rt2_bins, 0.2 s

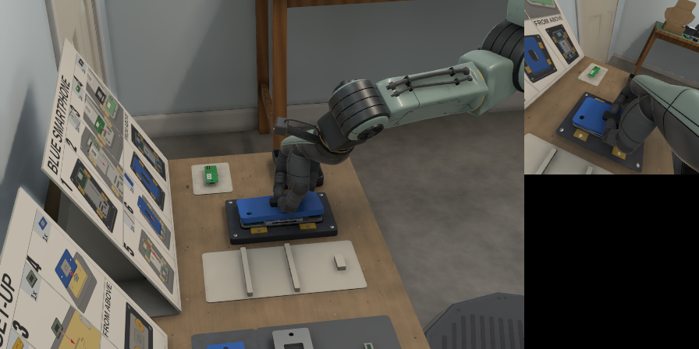R 528 276 27, 29 21 -93, 33 -94 -11, 4, tips 22 37 128, 24 69 131, 8 52 82, -13 48 73. Base. Camera 336 1304 756, 18 -82 -54, -98 -20 -2

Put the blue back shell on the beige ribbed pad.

0 128 128 133 128 128 128 255 128 128 129 128 129 129 128 128 126 128 129 126 128 128 128
